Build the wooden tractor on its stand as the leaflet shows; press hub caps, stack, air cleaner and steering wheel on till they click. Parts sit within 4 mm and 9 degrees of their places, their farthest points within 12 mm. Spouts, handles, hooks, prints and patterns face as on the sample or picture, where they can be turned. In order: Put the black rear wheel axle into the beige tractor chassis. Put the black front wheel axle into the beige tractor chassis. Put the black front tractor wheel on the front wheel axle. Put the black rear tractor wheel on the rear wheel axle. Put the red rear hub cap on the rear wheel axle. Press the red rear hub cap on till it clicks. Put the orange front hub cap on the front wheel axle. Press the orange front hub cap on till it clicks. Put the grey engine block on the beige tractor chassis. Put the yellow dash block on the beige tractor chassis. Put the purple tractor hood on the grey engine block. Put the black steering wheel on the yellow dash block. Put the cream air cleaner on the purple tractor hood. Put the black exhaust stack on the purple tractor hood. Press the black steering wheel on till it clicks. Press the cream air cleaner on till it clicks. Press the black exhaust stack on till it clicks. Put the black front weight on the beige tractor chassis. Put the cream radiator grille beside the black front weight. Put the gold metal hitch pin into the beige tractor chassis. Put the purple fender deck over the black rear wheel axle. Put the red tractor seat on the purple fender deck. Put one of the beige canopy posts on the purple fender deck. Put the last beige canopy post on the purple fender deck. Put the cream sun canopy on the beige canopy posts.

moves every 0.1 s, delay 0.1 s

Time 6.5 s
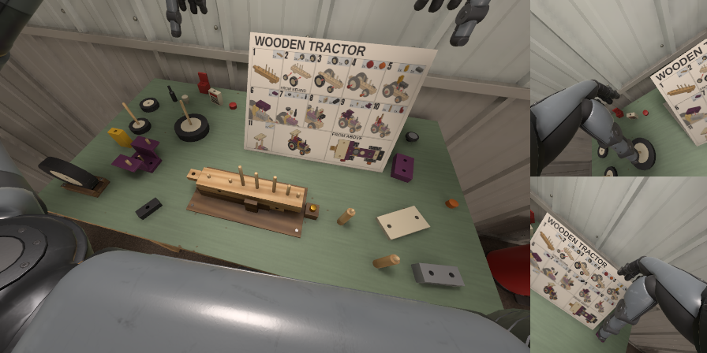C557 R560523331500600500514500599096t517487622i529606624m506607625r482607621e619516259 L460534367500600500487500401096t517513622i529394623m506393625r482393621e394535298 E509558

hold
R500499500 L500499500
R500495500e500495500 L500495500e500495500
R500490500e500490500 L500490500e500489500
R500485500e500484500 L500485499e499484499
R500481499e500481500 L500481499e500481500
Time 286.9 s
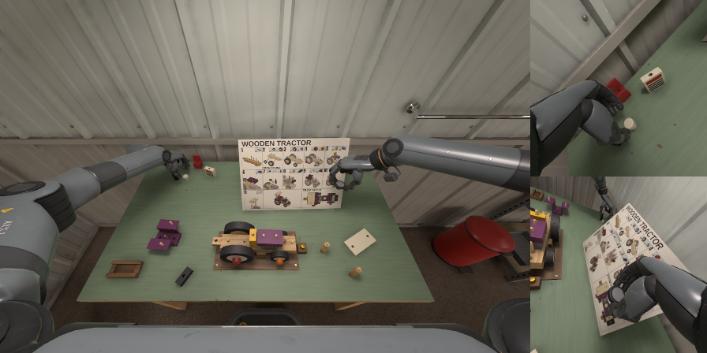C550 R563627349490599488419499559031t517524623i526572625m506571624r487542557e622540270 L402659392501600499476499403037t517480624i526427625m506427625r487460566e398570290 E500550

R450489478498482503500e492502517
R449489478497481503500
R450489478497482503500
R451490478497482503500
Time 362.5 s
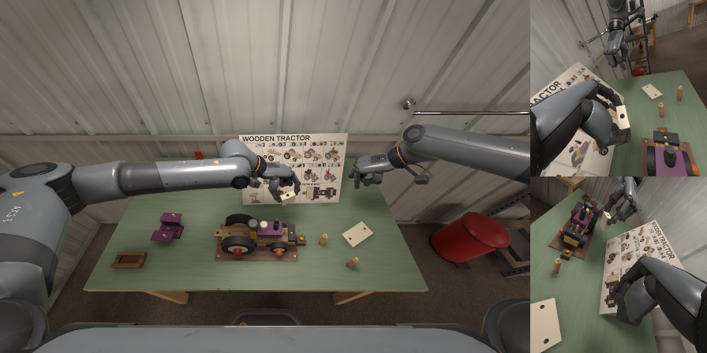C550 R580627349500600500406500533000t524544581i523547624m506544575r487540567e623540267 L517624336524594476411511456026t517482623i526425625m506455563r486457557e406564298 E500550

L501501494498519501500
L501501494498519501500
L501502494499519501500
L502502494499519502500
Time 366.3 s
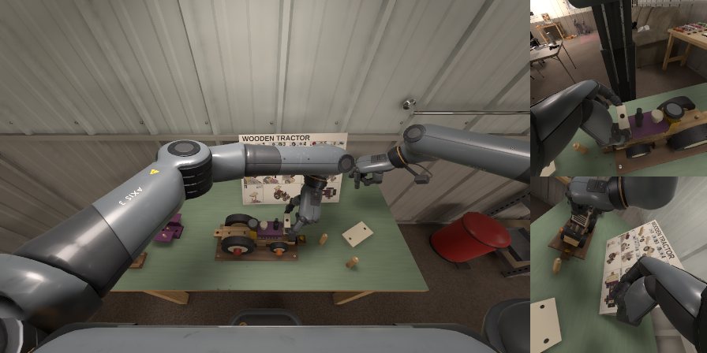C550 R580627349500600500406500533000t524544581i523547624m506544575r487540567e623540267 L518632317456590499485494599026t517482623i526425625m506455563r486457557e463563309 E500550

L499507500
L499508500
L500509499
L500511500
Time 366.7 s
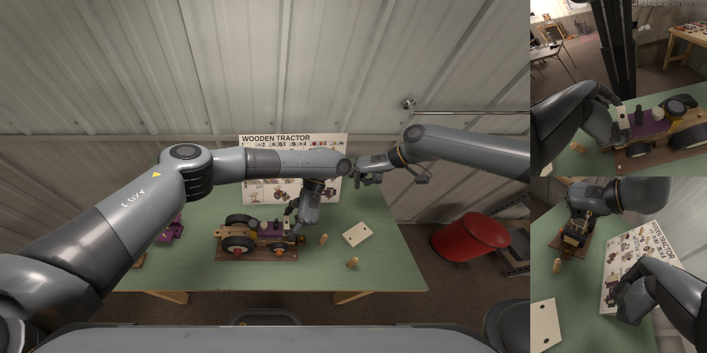C550 R580627349500600500406500533000t524544581i523547624m506544575r487540567e623540267 L518635317456590498485494599026t517482623i526425625m506455563r486457557e463565308 E500550

L500514500
L499517500
L499519500
L499518501
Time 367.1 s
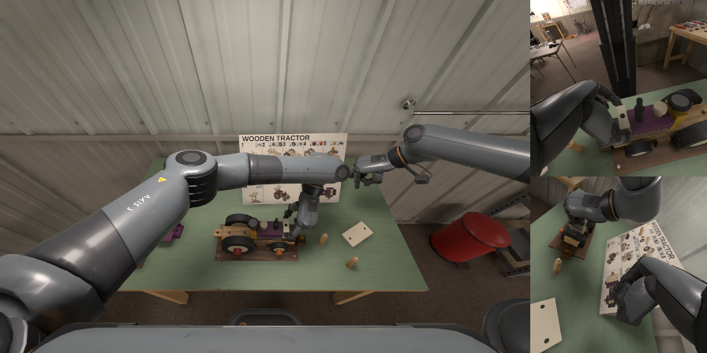C549 R580627349500600500406500533000t524544581i523547624m506544575r487540567e623540268 L518641317456590498485494599026t517483624i526425625m506455563r486457557e465568307 E500550

L499514500
L500510500
hold
L499503500
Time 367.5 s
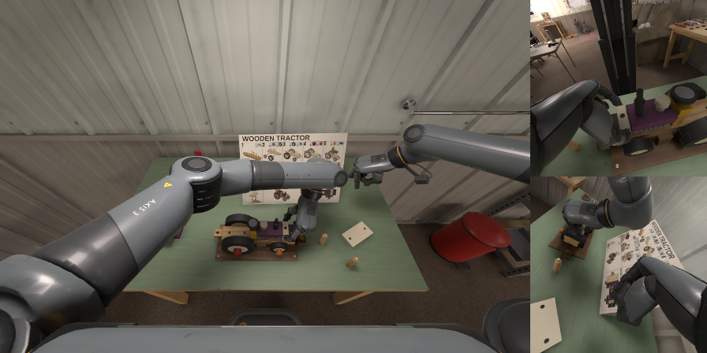C550 R580627349500600500406500533000t524544581i523547624m506544575r487540567e623540267 L518645317456590498485494599026t517483624i526425625m506455563r486457557e466570306 E500550

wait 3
Lt501489499i499510499
L499501501t500499500i500501500
Lt500501500i500499500
Lt500501500i500499500
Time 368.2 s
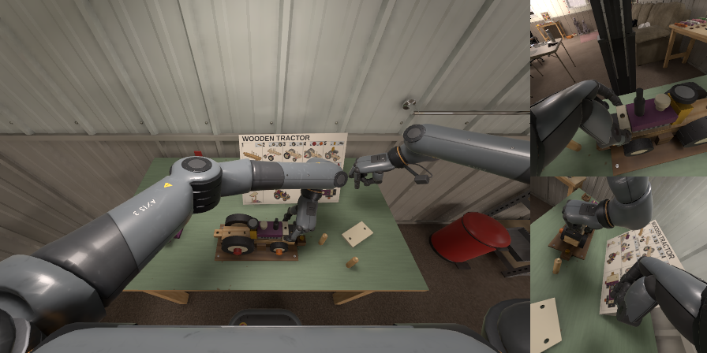C550 R580627349500600500406500533000t524544581i523547624m506544575r487540567e623540267 L518645317456590499485494599028t517484624i526423625m506455563r486457557e466570306 E500550

Lt500502500i500499500
Lt500503500i500498500
Lt500504500i500496500
L500499500
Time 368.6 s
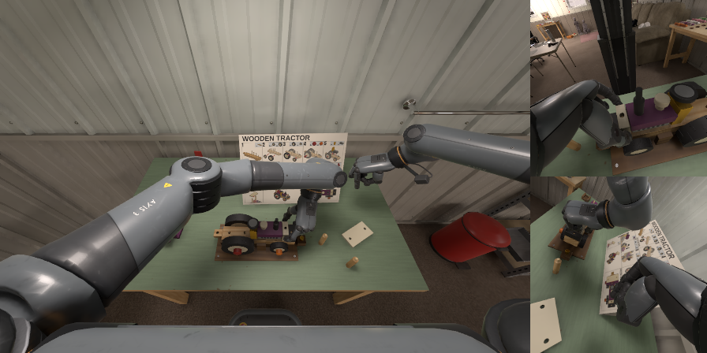C550 R580627349500600500406500533000t524544581i523547624m506544575r487540567e623540267 L518645317456590499485494599033t517487624i527420625m506455563r486457557e466571305 E500550

L500498499i500499500m500501504r500501503
L500496499m500501507r500502506
L500490500m500502507r500502507e497492503
L500484500m500500506r500501505e496489505
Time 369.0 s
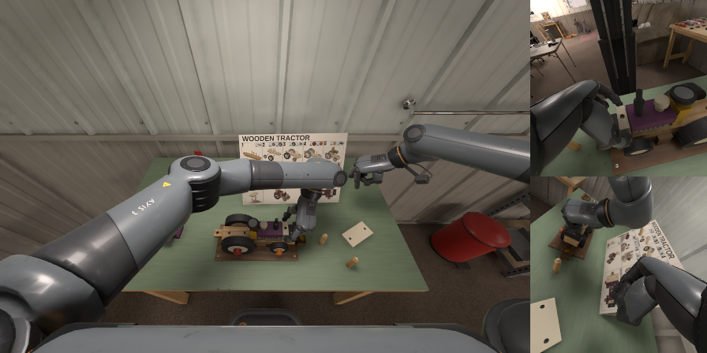C550 R580627349500600500406500533000t524544581i523547624m506544575r487540567e623540267 L518644317456590499485494599034t517489624i527419625m506456569r487459561e466570306 E500550

L500484500m500499505r500500504e495491504
L500488500m500499503e495494502
L500493500m500500502r500500502
hold
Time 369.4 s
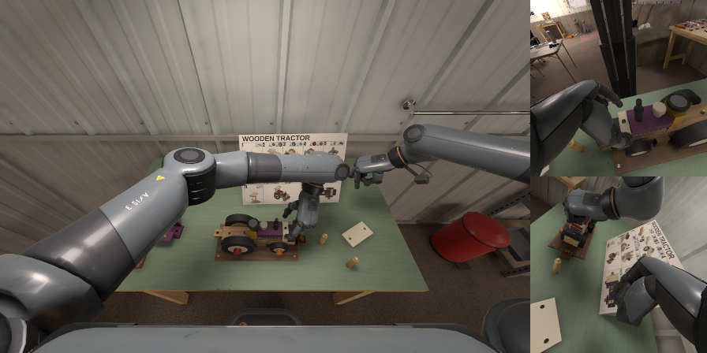C550 R580627349500600500406500533000t524544581i523547624m506544575r487540567e623540267 L518638317456590499485494599035t517489624i527419625m506456574r487459566e464566307 E500550

hold
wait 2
L499500499
L499501499
hold
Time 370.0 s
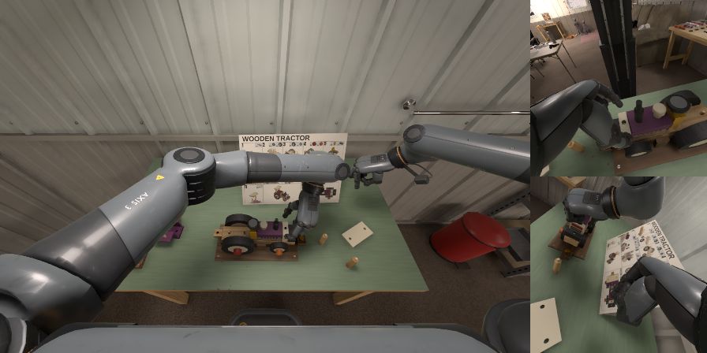C550 R580627349500600500406500533000t524544581i523547624m506544575r487540567e623540267 L518638317456590499485494599034t517489624i527419625m506456575r487460567e464567307 E500550

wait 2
Li500498500m500500501
Lt500506500i501492501m500499511
Lt500514500i501485501m500485534
Lt500520499i502480499m500462545
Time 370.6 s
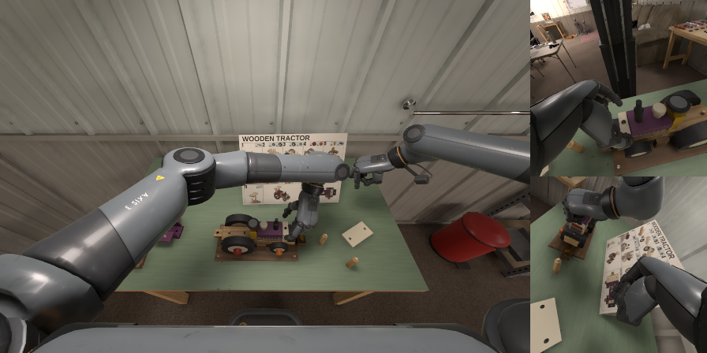C550 R580627349500600500406500533000t524544581i523547624m506544575r487540567e623540267 L518639317456590499485494599046t517495624i527410626m506455591r487460567e464567307 E500550

Lt500518498m500443534
Li501491498m500458515
Lm500473501
hold
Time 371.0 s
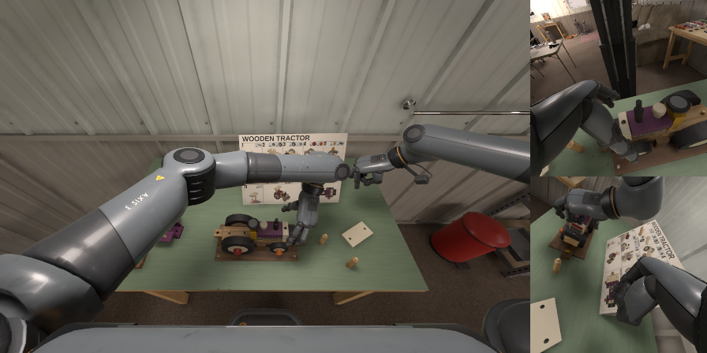C550 R580627349500600500406500533000t524544581i523547624m506544575r487540567e623540267 L518639317456590499485494599096t517512622i529395624m506401626r487460567e464567307 E500550

Lm500494499
Lt500495502i499510502m500507500
L501499500500500499500t500489501i498515501m500512500
L503499500500501497500t500490501i499514500m500512500
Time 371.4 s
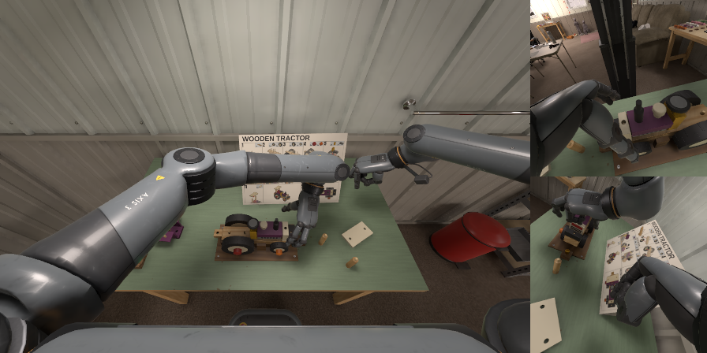C550 R580627349500600500406500533000t524544581i523547624m506544575r487540567e623540267 L518638317456590499485494599094t517510623i528400625m506398625r487460567e464567307 E500550

L505500500500502495500t500489500i499510500m500512500
L506500500500502494500t500488500i499511500m500512500
L507499500500502493500t500487500i499513500m500512500
L509499500500503492500t500488500i499512500m500512500
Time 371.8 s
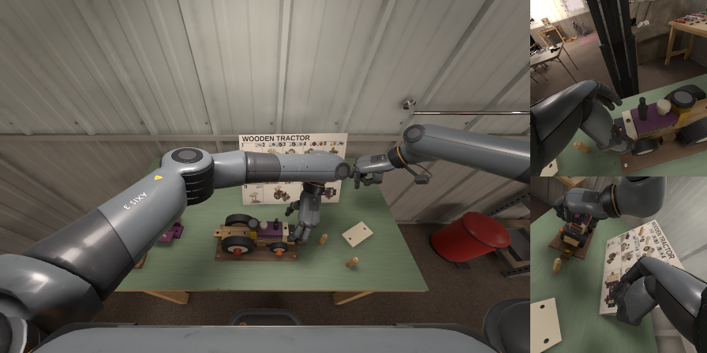C550 R580627349500600500406500533000t524544581i523547624m506544575r487540567e623540267 L520638317463593500487495599062t517494623i527417625m506415625r487460567e463567308 E500550

L510499501500503491500t500489500i499511500m500512500
L511500501500504489500t500490500i500505500m500511500
L512500501500504488500t500490500i500504500m500505500
L513501500500504488500t500500499
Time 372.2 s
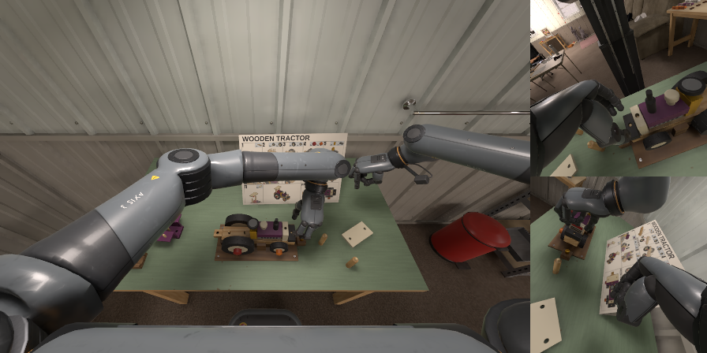C550 R580627349500600500406500533000t524544581i523547624m506544575r487540567e623540267 L526638317479598502492497600034t517479624i526429625m506430625r487460567e461568308 E500550

L511504500499504490500t500494499i499506499m500504499r500500498
L510509500499503491500t500498500i500501500m500501500r500501500
L509514500499503492500t500495500i500502500m500503500r500500499e502505497
L506519500500502494500t500501500i500498500m500499500r500500501
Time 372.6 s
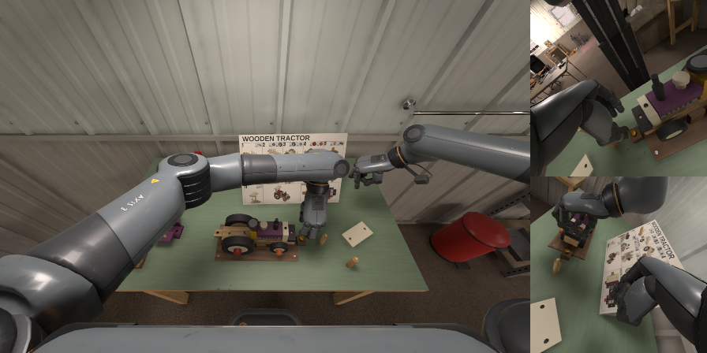C550 R580627349500600500406500533000t524544581i523547624m506544575r487540567e623540267 L531642318493600501497499600027t517476623i525432625m506432624r487460566e461570307 E500550

L504524501500501496500t500500501m500499500
L502525500500501498500
L501524500500501499500
L501519500
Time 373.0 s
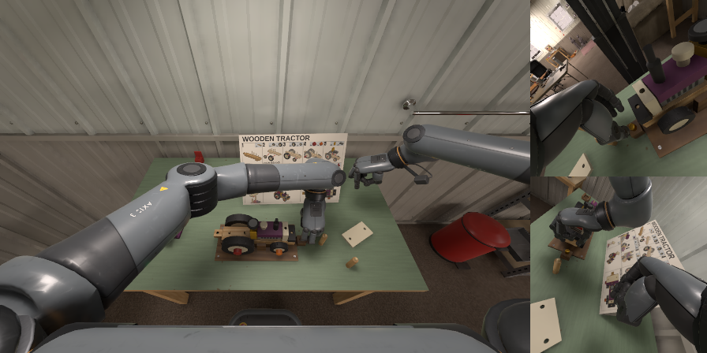C550 R580627349500600500406500533000t524544581i523547624m506544575r487540567e623540267 L532653318497600501499499600028t517476624i526431624m506431624r487460567e465575304 E500550

L501513500500500499500
L500507500
hold
hold
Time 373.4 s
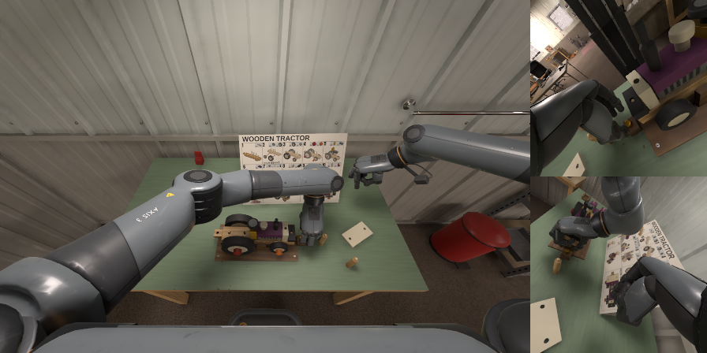C550 R580627349500600500406500533000t524544581i523547624m506544575r487540567e623540267 L533657318497600501499499600028t517476624i526431624m506431624r487460567e466577303 E500550

hold
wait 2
L500502499
L500504499
L500508500
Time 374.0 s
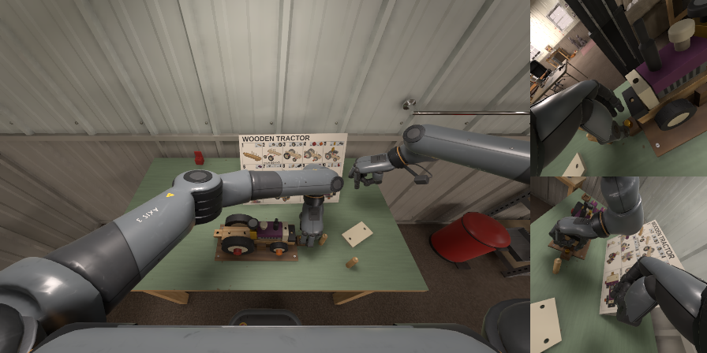C550 R580627349500600500406500533000t524544581i523547624m506544575r487540567e623540267 L533657318497600501499499600028t517476624i526431624m506431624r487460567e466577302 E500550

L500511500501500501500t500497499i500501500m500502500
L500514500t500496499i500500501m500501500
L501515499t500493499i500502500m500502500r500500499
L500512500t500501500i500501500m500500501r500500501
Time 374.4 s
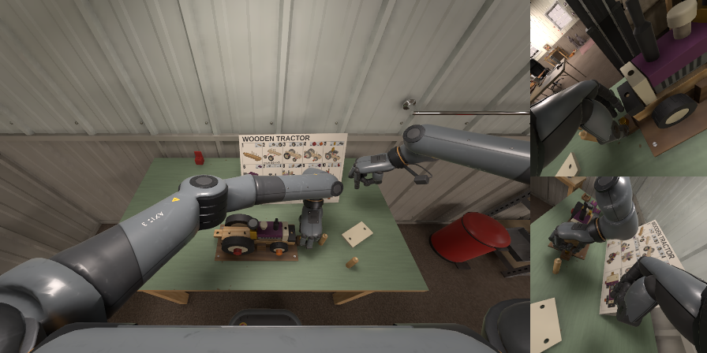C550 R580627349500600500406500533000t524544581i523547624m506544575r487540567e623540267 L533662318496600502499498600025t517473623i526431625m506432624r487460567e469579301 E500550

L500508500t500498499i500502499m500502499r500500499
Lt500502501i500502500m500501500r500500501
Lt500498500i500501500m500502499r500500499
Lt500494499i500502500m500504499r500500497
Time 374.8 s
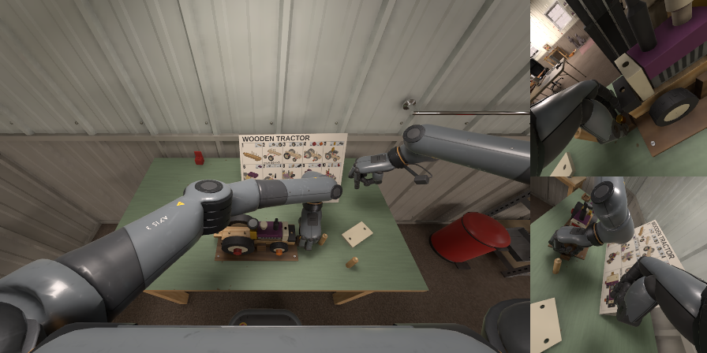C550 R580627349500600500406500533000t524544581i523547624m506544575r487540567e623540267 L533665318497600502499498600022t517472623i525433624m506433624r487460567e471580299 E500550

Lt501491497i500504499m500505498
Lt501492498r500500497
Lm500505498r500500497
Lr500500497
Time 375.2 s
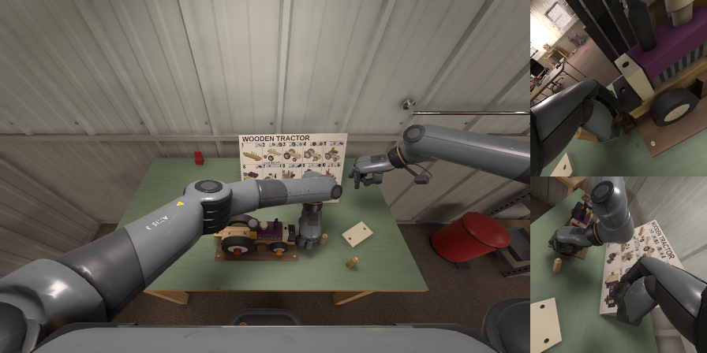C550 R580627349500600500406500533000t524544581i523547624m506544575r487540567e623540267 L533665318497600502499498600014t517465622i525436624m506433624r487460562e471580299 E500550

Lr500500497
Lr500500497
hold
Lr500499498
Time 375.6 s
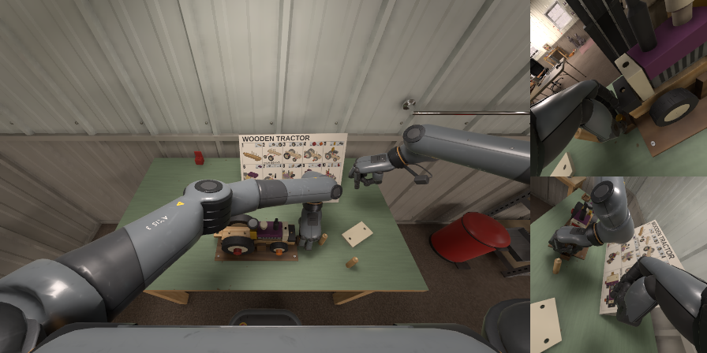C550 R580627349500600500406500533000t524544581i523547624m506544575r487540567e623540267 L533665318496600502499498600014t517465622i525435624m506433624r487460559e471580299 E500550

L500496500
L500491500r500499499
L500484500t500495499i500503500m500506499r500499499e492491508
L499477500t500495499r500499499e489488511
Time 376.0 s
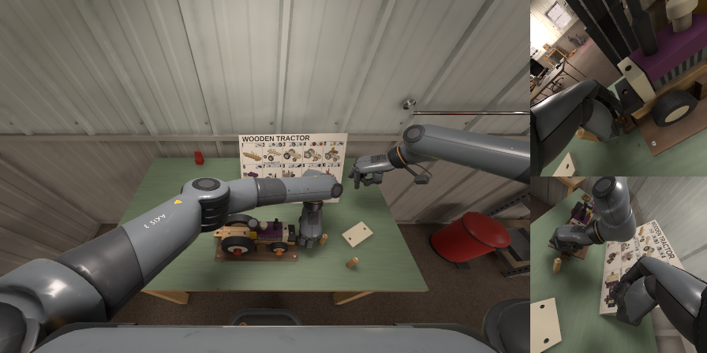C550 R580627349500600500406500533000t524544581i523547624m506544575r487540567e623540267 L533663318496600502499498600009t518463621i525437624m506438623r487459557e470580300 E500550

L499470500499497499500i500503500m500503500r500499499e484486513
L499465500499494499500t500497499i500503499m500503499
L498458501499489499500t499504503i500501501m500501502r500502510
L498463501498488499500t499504503i500501501m500501502
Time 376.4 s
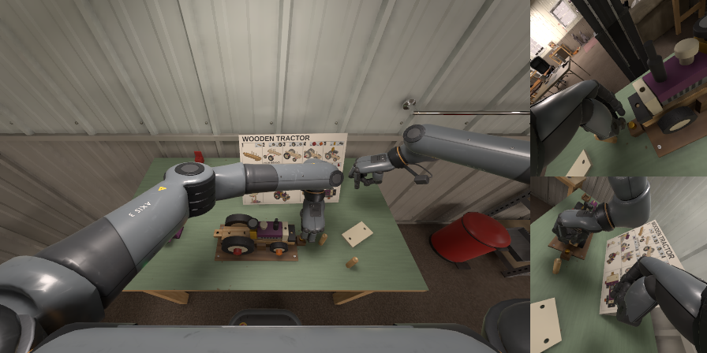C550 R580627349500600500406500533000t524544581i523547624m506544575r487540567e623540267 L533649318498600501493499600001t518459621i525441623m506442622r486458557e463574305 E500550

L499480501t499502502i500501501m500502501
L500495500499498500500t500497500i500504500m500505500
Lt500496500i500504500m500505500r500500501
Lt500496500i500505500m500505500
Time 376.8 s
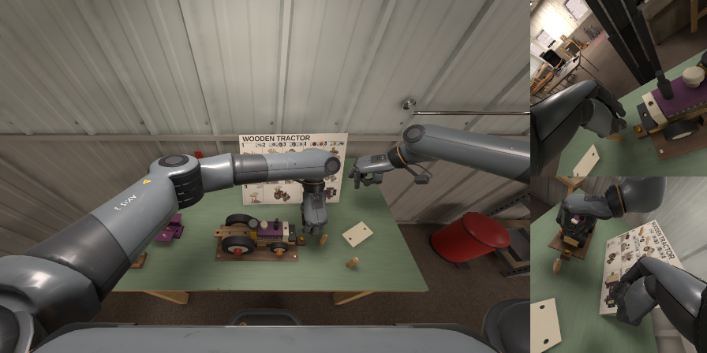C550 R580627349500600500406500533000t524544581i523547624m506544575r487540567e623540267 L532641318498600500483500599000t517460623i524444625m506446624r487460566e456571308 E500550

Li500505500
Lt500498499i500501499
Lt501497499m500502499r500500499
Lt500505501i501490502m500504497
